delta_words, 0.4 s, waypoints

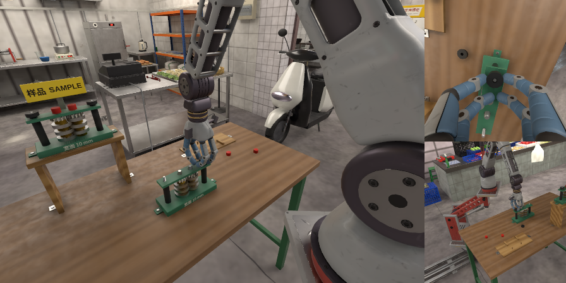R -48 393 576, -1 100 0, 79 0 -62, 26, tips 18 -21 147, 18 21 147, -18 10 143, -18 -9 143. Base. Camera 516, -1 49 87, 100 2 0

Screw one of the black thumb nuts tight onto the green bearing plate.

R right 4 up 4 near 2 ccw 18 open 5t500497500i500503500m500502500r500497500 B500500500
